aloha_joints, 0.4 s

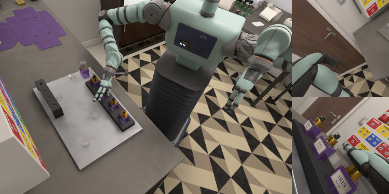R joints 12 69 -34 127 6 -46 83, 461 -261 46, 45 10 -89, 86 20 46, 25, tips 46 87 63, 22 120 81, 4 129 86. L joints 98 90 -53 131 122 -106 101, 412 229 355, 0 0 -100, -100 0 0, 81, tips 13 10 103, 18 -89 104, 3 -90 105. Torso joints 229. Base. Camera 905 119 784, -60 -22 -77, -49 86 14
[1.715, 1.570, -0.923, 2.293, 2.137, -1.842, 1.755, 1.00, 0.013, 0.010, 0.103, 0.018, -0.089, 0.104, 0.003, -0.090, 0.105, 0.211, 1.196, -0.592, 2.211, 0.107, -0.800, 1.456, 0.31, 0.046, 0.087, 0.063, 0.022, 0.120, 0.081, 0.004, 0.129, 0.086, 0.229, 0.000, 0.000, 0.000]

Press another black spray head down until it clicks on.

[1.720, 1.564, -0.925, 2.287, 2.140, -1.849, 1.758, 1.00, 0.013, 0.010, 0.103, 0.018, -0.089, 0.104, 0.003, -0.090, 0.105, 0.199, 1.176, -0.588, 2.190, 0.071, -0.773, 1.456, 0.32, 0.046, 0.087, 0.063, 0.022, 0.120, 0.081, 0.004, 0.128, 0.085, 0.228, 0.000, 0.000, 0.000]
